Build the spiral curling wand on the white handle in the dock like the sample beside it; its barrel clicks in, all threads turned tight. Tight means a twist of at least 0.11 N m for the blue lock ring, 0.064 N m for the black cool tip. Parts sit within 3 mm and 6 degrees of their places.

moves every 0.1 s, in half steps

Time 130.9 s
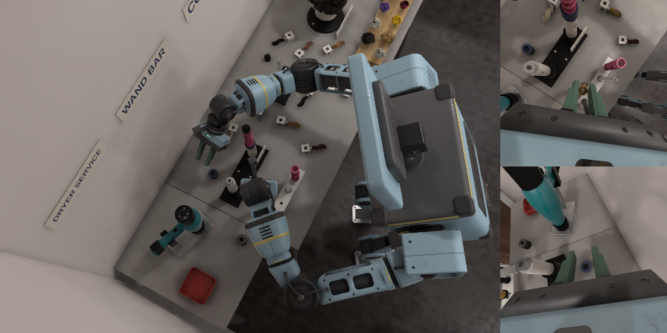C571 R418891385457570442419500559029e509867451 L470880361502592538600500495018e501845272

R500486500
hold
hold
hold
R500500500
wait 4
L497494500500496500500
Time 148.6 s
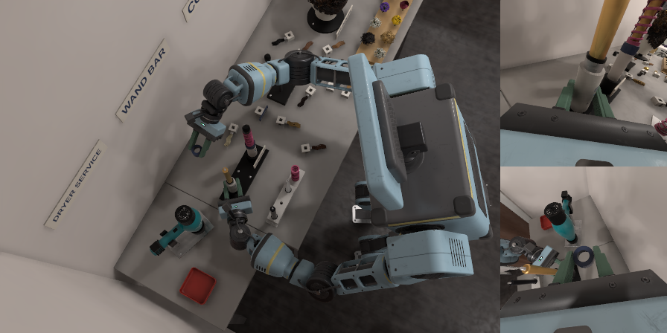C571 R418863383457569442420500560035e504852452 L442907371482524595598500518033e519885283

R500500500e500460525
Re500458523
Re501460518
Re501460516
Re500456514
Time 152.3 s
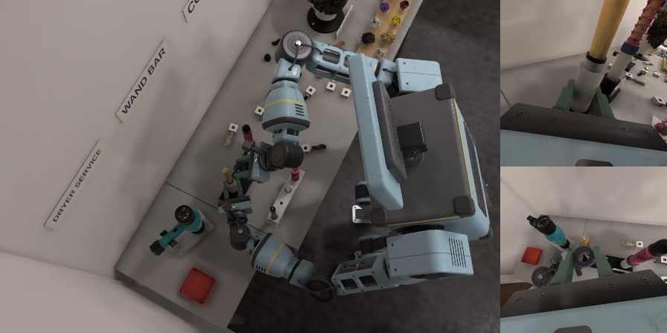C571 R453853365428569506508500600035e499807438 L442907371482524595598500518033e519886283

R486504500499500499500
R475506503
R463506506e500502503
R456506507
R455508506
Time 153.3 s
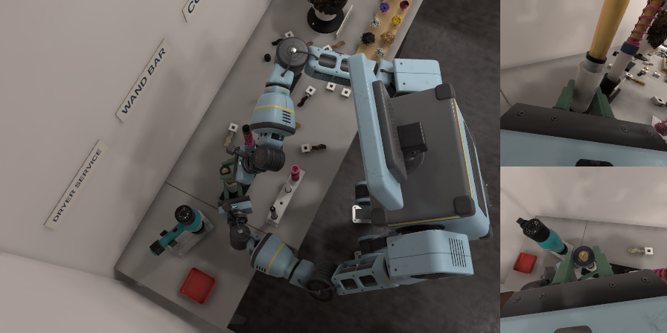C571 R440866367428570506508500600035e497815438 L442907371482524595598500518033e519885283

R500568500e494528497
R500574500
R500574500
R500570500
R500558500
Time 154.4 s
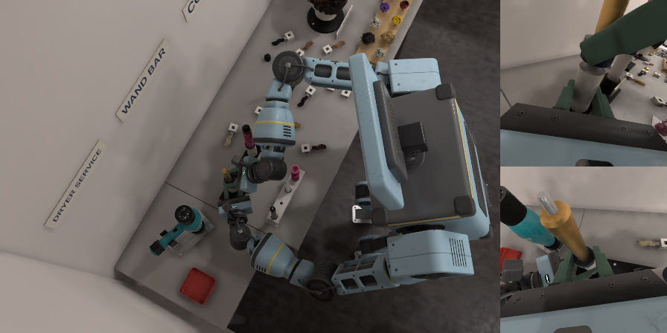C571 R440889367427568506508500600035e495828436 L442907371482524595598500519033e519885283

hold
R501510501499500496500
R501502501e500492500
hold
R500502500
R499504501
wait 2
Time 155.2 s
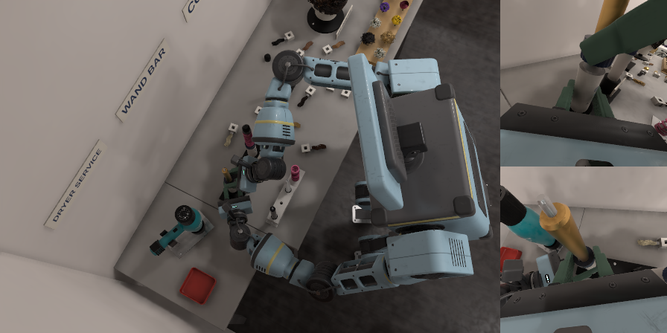C571 R440889367428569506508500600035e495827436 L442907371482524595598500518033e519886283

R500506500
hold
R501506501
hold
R500508503
R500510503
R500514503
R500516500
R501518501
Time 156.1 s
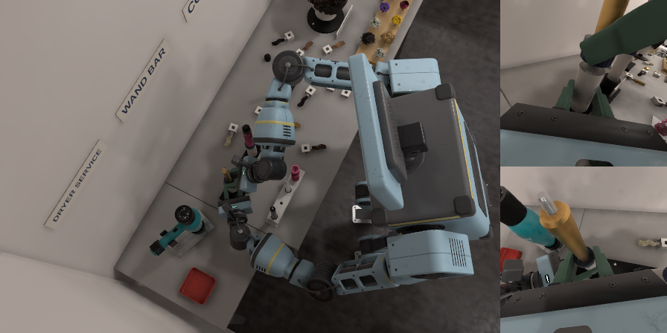C571 R440889367427568506508500600035e495828436 L442907371482524595598500519033e519885283

hold
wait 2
R500510503
R500500503
R501498501
hold
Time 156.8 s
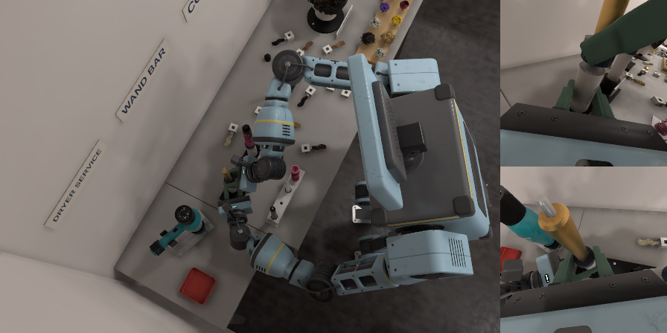C571 R441889367428570505508500600035e495828436 L442907371482524595598500518033e519886283

R500498500
hold
hold
R499500501
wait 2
R500502500
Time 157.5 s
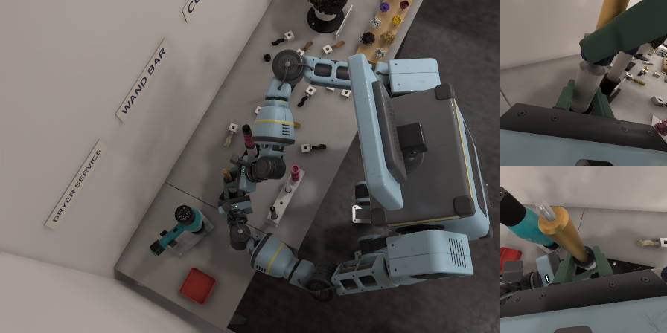C571 R440888367428569505508500600035e495827437 L442907371482524595598500518033e519886283

R500504500
R500504500
R500506500
R500508500
R500510500
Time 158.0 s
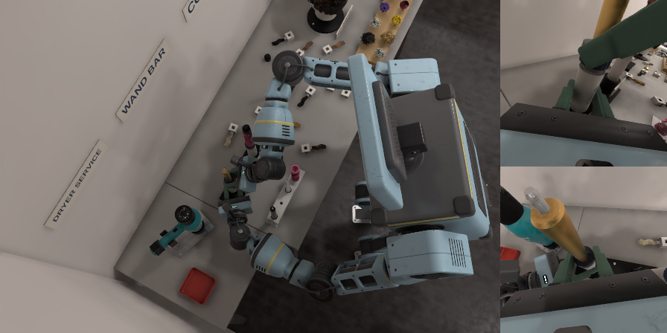C571 R440890367428570505508500600035e495828436 L442907371482524595598500518033e519886283

R500508500
R500506500
hold
hold
R500504500500500500510
R500504500500500500508
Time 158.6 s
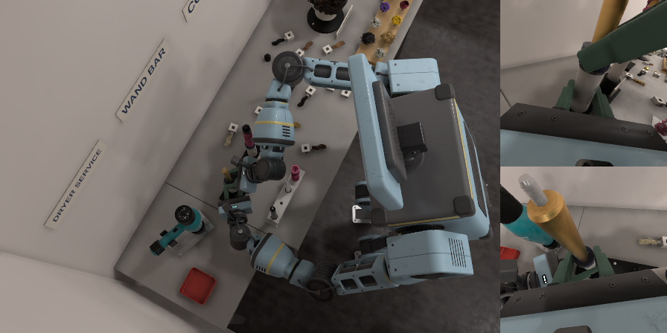C571 R440891367428569505508500600043e495829436 L442907371482524595598500518033e519886283

hold
hold
R500500500501498507500
R497502500501492521500
R496506501502486530500
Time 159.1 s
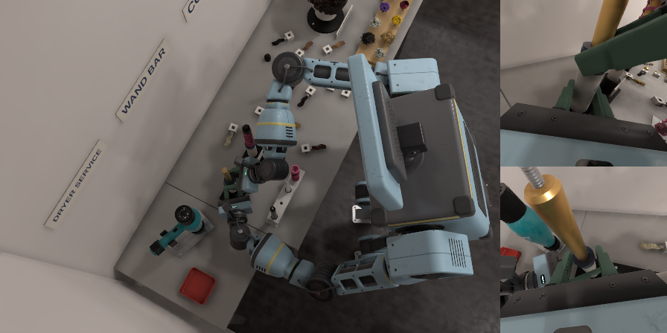C571 R440891367421562503504500600043e495830437 L442907371482524595598500518033e519886283

R497506500500484531500e503514511
R499504499499488524500
R499500499499494513500
hold
hold
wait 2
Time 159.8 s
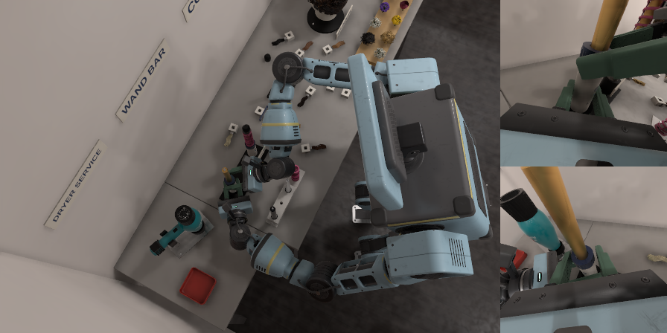C571 R440892367414550497496500600043e496833439 L442907371482524595598500518033e519886283

R501506504500500500497
R503510508
R494508506
R479504504
R463502503
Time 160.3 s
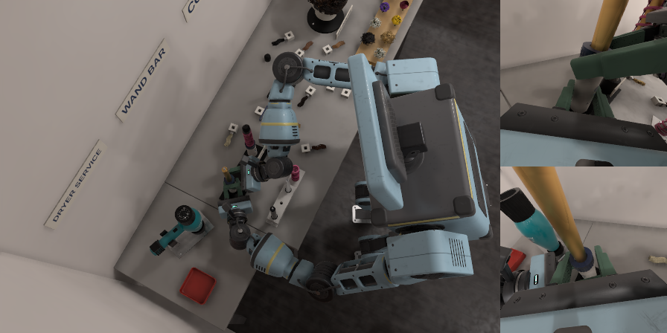C571 R438893368413550496496500600041e496833439 L442907371482525595598500518033e519885283

R456502499e497496489 L501500499
R470502490
R493500484
R521500487
R540498494
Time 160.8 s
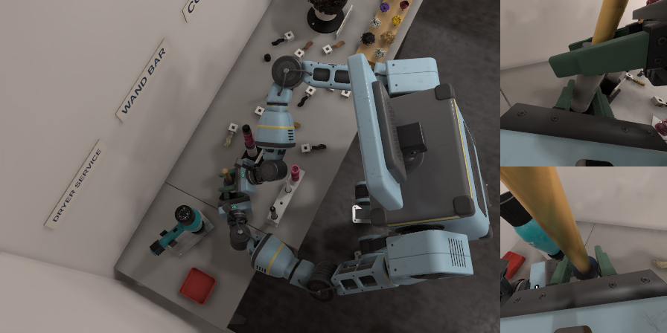C571 R435894366413550497496500600041e495834436 L442907371482523596598500518033e519886283

R549498498
R548498500e501496507
R531498508
R509498514
R482500513
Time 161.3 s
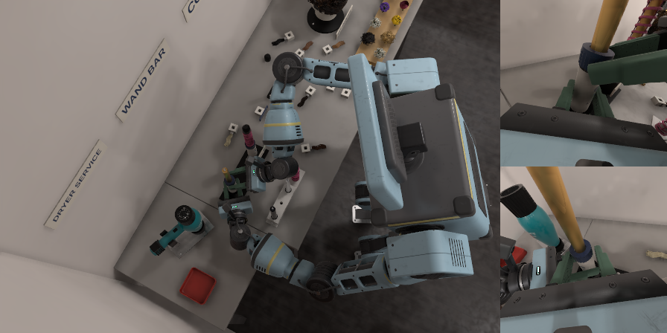C571 R442893367413550496496500600041e496833439 L442907371482524595598500518033e519886283

R460502506
R451502502
R452500500e496496484
R469500492
R493498484
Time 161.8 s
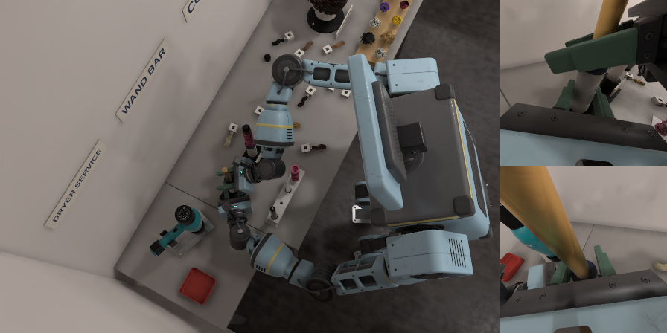C571 R432893366414550497496500600040e496833437 L442907371482524595598500518033e519886283

R521500487
R540500494
R549500498
R548498500
R531498508
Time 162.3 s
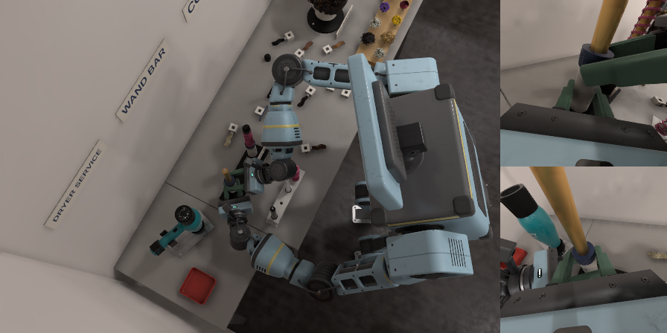C571 R442893366413550497496500600041e496834438 L442907371482523596598500518033e519886283

R510500516e503492511
R482500513
R459500504
R451500502
R453500499
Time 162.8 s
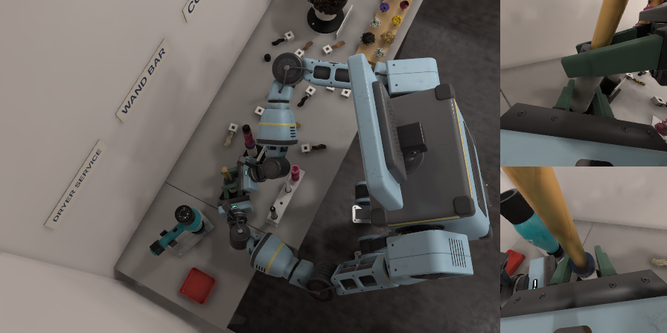C571 R435893367414550496496500600041e496833439 L442907371482525595598500518033e519885283

R472500492
R493500484
R518500487e497496489
R540500494
R552500498
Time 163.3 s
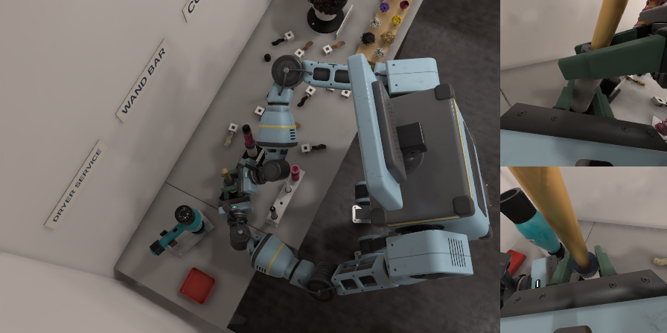C571 R437893366413550497496500600041e495833437 L442907371482523596598500518033e519886283

R550500501
R531500508
R509500514
R482500513
R462500504e499492496
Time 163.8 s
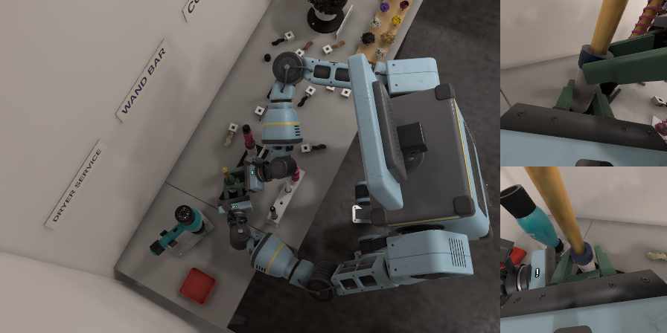C571 R440894368414550496496500600041e496834440 L442907371482525595598500518033e519886283

R451500502
R452498500
R469498492
R493500484
R521500487
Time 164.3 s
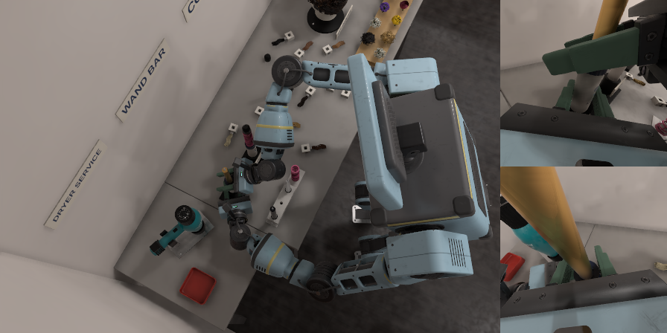C571 R432893366413550497496500600041e495834436 L442907371482523596598500518033e519886283

R540500494
R551500497e500496503
R551500500
R533498507
R510500516
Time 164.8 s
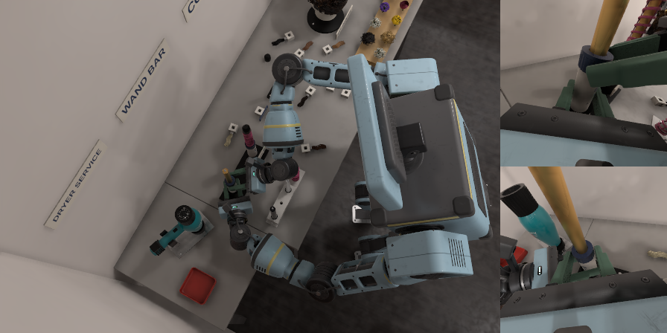C571 R442893367413550496496500600040e496833438 L442907371482524595598500518033e519886282

R482500513
R460502506
R451500502e499496490
R453500499e497496486
R469500492
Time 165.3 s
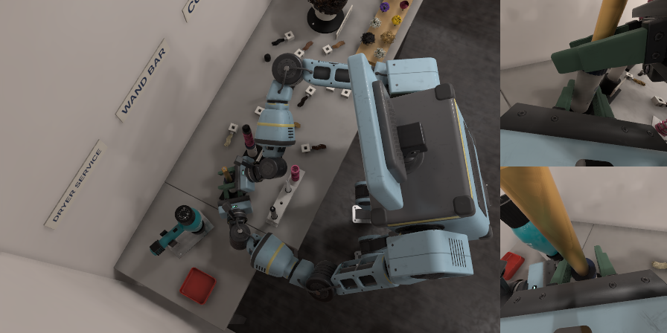C571 R432893367413550497496500600040e496833438 L442907371482524595598500518033e519885283

R493502484
R514498486
R530498493
R537500497
R535500498
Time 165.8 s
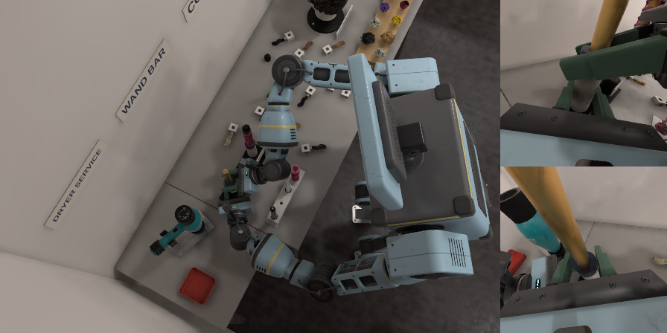C571 R437893366413550497496500600041e496834437 L442907371482524595598501518033e519886283

R525496503
R514490506
R506490506
hold
hold
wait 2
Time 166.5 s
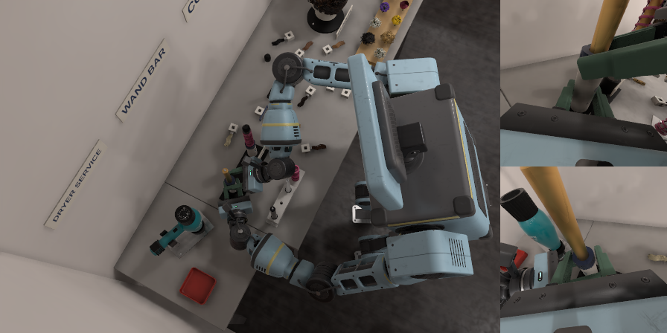C571 R440892367414550497496500600040e496833439 L442907371482524595598500518033e519886283

R500500500500500500489
hold
hold
hold
R500500503500508500500e497496486
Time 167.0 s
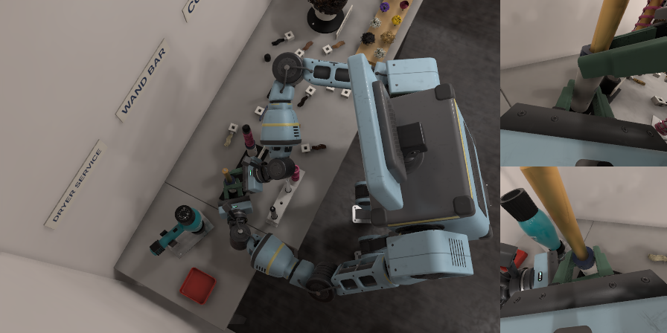C571 R440892367413550497497500600036e496833439 L442907371482524595598500518033e519886283

R500502503500520500493
R500502503500532500504
R501502504501538499500
R501502504501538499500e493508445
R500502503499538499500e493496439
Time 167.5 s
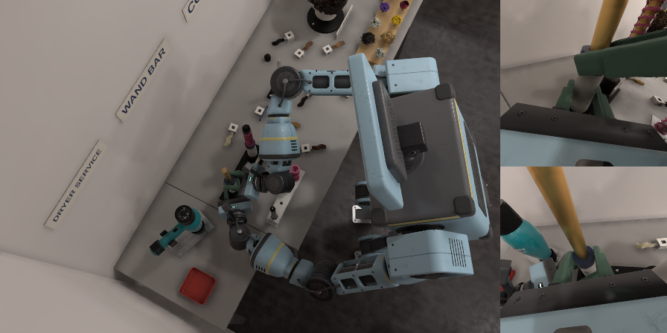C571 R440892367416550522525499597036e494835428 L442907371483524596599500517033e519885283

R501502504499538499500e494490438
R503502503500538500500e497490438
R504502501500530500500
Re501496476
hold
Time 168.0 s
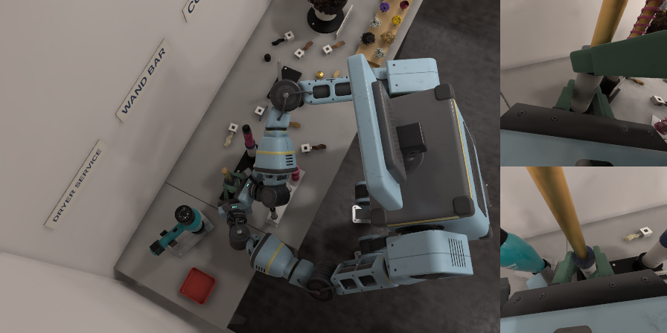C571 R440892368423550540546500589036e493832416 L442907371483524596599500517033e519886283

hold
hold
R501502499500504500516
hold
hold
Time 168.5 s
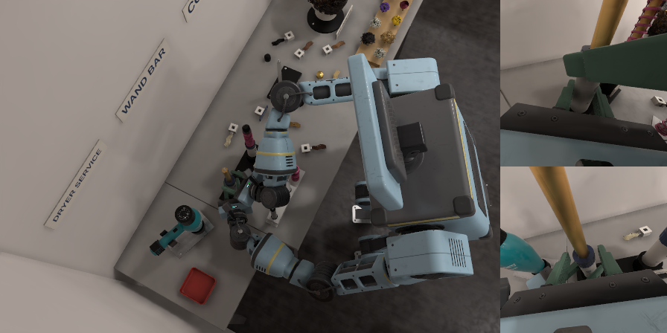C571 R440892368423550541547500588052e493832415 L442907371482524595598500518033e519886283

hold
R504498499
R514496494
R528494486e500486489
R545490477e501472476
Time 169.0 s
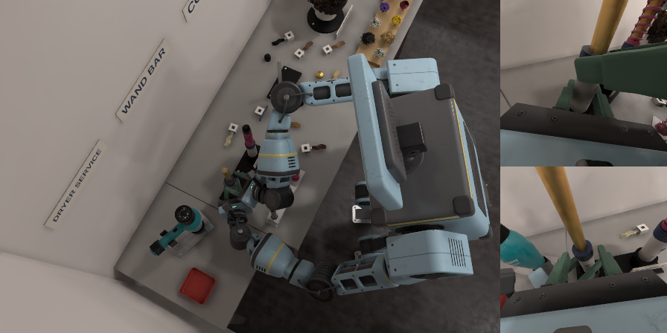C571 R444891366424550541547500588052e493831414 L442907371482524595598500518033e519886283

R559478469499496499500e503466475
R572466464499490496500e504452479
R572452470496480490500e504440501
R565438480494466483500e506428540
R559432491493456479500
